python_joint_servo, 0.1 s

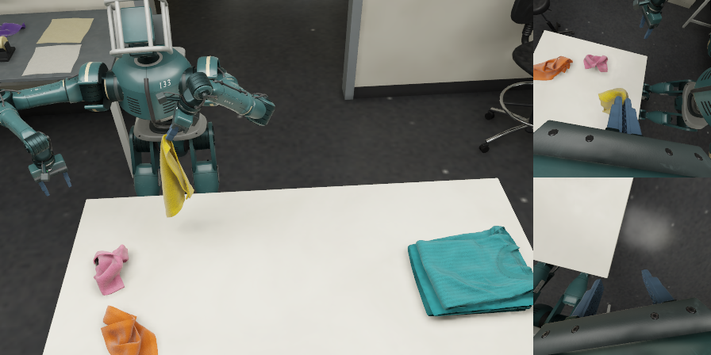R joints 101 75 -98 118 -86 91 14, 379 -331 973, -1 0 -100, 49 -87 -1, 68. L joints 100 35 -52 83 114 -106 -27, 454 122 1251, 0 -54 -84, -100 -1 0, 3. Torso joints 385. Base. Camera 1669 423 2281, -70 -1 -71, 3 100 -4
right.servo_j([1.758, 1.307, -1.712, 2.066, -1.501, 1.586, 0.239])
right.gripper.move(0.068)
left.servo_j([1.740, 0.607, -0.908, 1.447, 1.993, -1.850, -0.464])
left.gripper.move(0.003)
torso.move(0.385)
base.move(0.000, 0.000, 0.000)

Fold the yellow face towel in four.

left.servo_j([1.739, 0.607, -0.908, 1.448, 1.993, -1.849, -0.465])
left.gripper.move(0.001)
